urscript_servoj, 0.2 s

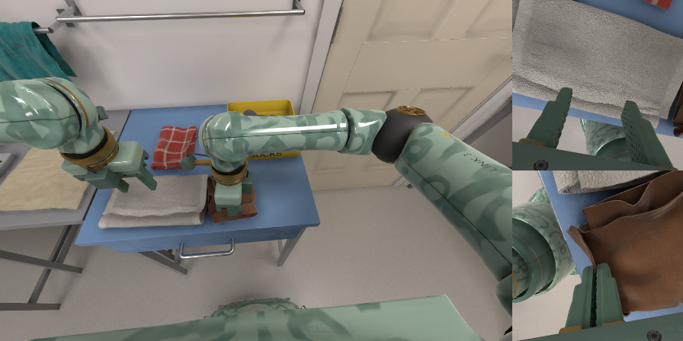R joints 84 10 -88 103 118 -108 42, 368 34 844, -18 6 -98, 98 -7 -18, 2. L joints 117 58 -111 131 114 -92 100, 410 232 915, 8 -1 -100, 1 -100 1, 50. Torso joints 258. Base. Head -5 55. Camera 172 -6 1281, 57 -5 -82, -9 -100 0
servoj([1.4616, 0.1749, -1.5370, 1.7974, 2.0512, -1.8838, 0.7247]) # right
rq_move(251) # right
servoj([2.0451, 1.0082, -1.9441, 2.2827, 1.9922, -1.5996, 1.7431]) # left
rq_move(139) # left
set_torso([0.258])
set_base([0.000, 0.000, 0.0000])
set_head([-0.0871, 0.9611])

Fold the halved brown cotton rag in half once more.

servoj([1.4748, 0.1406, -1.5661, 1.7930, 2.0422, -1.9139, 0.7055]) # right
rq_move(255) # right
set_base([0.000, 0.000, 0.0001])
